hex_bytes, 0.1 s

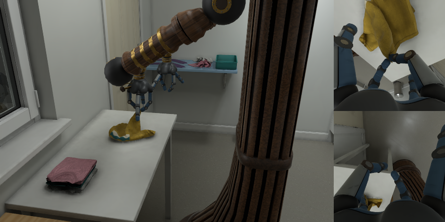R -2 591 1818, 0 100 0, 69 -1 -72, 20, tips 0 -20 179, 146 0 158, 0 20 179, -146 0 158. L -147 601 1481, 0 100 1, -100 0 5, 0, tips 0 11 174, 116 0 177, 1 -8 172, -116 0 177. Base. Camera 1521, 0 38 92, 100 1 0

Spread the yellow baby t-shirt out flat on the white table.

800800800800800800E5F8008008008008008008008008008008008008297E37D98177FF724FFF800800800800800800800800800800800800800800800
